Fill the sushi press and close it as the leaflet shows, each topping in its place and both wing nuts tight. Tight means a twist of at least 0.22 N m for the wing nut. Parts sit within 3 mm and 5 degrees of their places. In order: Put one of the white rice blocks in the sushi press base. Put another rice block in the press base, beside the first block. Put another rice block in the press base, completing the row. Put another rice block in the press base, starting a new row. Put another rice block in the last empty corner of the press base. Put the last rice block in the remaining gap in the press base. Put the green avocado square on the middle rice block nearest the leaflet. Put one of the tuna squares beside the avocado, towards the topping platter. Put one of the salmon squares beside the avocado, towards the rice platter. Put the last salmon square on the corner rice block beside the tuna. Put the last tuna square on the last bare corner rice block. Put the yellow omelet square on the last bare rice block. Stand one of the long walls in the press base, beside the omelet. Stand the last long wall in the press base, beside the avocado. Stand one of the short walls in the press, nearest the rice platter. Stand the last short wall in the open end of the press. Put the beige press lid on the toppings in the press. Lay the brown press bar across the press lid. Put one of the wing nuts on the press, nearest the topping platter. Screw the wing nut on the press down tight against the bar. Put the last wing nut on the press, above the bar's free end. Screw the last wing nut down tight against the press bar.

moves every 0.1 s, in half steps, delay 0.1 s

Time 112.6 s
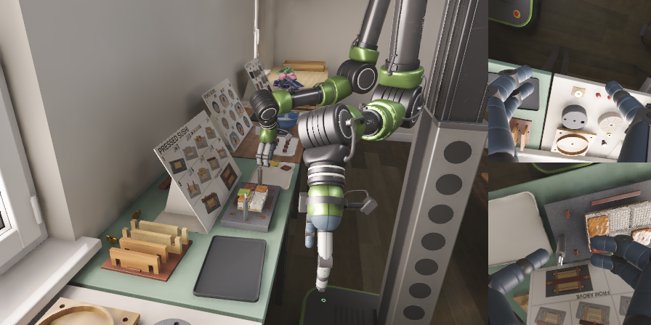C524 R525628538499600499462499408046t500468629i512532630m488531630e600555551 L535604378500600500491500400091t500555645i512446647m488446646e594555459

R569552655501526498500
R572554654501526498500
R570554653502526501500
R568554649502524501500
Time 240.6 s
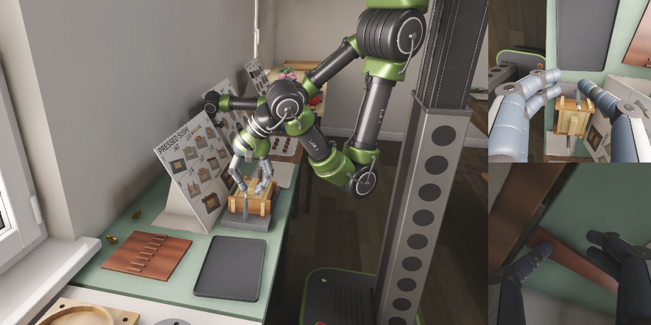C524 R461651617503599484552485416042t500469646i512529646m488529646e553584596 L506605448500600500402500519020t500519645i512482646m488482647e579609472

R502470497503484499500t500499500
R494464491506468501500t500501500
R485472479511444505500t500502499
R474482470514426508500
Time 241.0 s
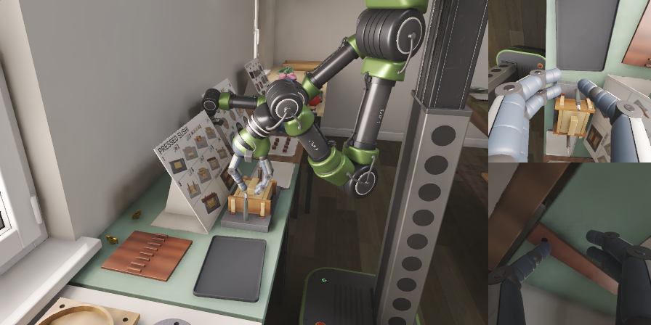C524 R461647616505599487560486421043t500468646i512529646m488529646e554584595 L506604448500600500402500519020t500519645i512482646m488482647e579609472

R466496463515416509500
R465506462514416511500
R469510467512428512500
R476512474509444512500
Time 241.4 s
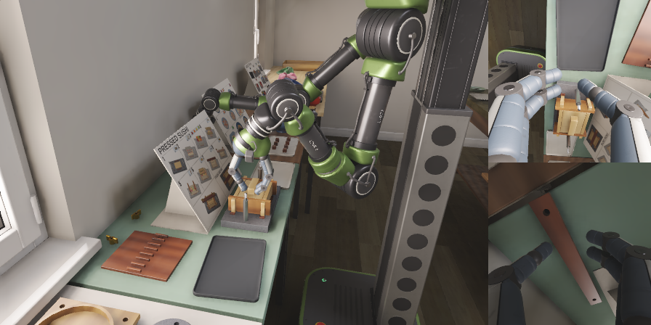C524 R456647611504600497589495454042t500470645i512529646m488529646e555585593 L506605448500600500402500519020t500519645i512482646m488482647e579609472

R486508484505464508500
R495506492
hold
R502502501499498502500
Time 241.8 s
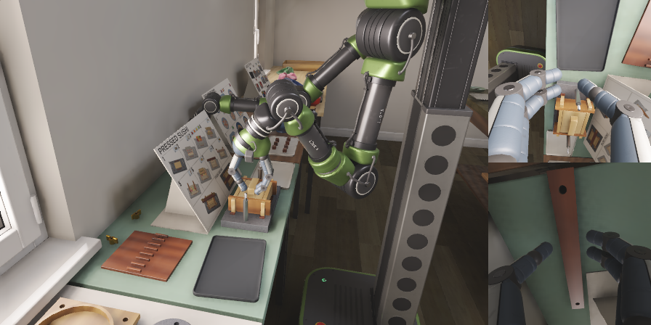C524 R453648608501600500596499473042t500470645i512529646m488529646e555586593 L506605448500600500402500519020t500519645i512482646m488482647e579609472

hold
hold
hold
R503514499
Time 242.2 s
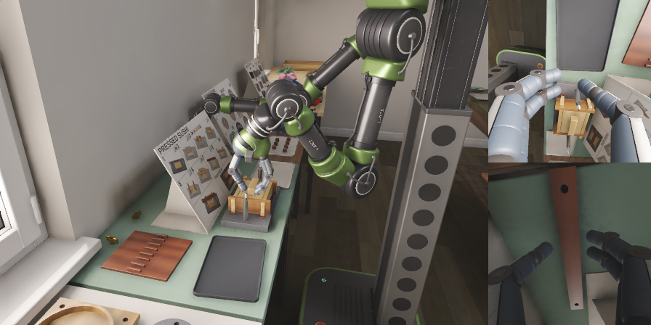C524 R453648608500600500596500473042t500470645i512529646m488529646e556586593 L506605448500600500402500519020t500519645i512482646m488482647e579609472

R503530499
R503538499
R503536502
R503524502
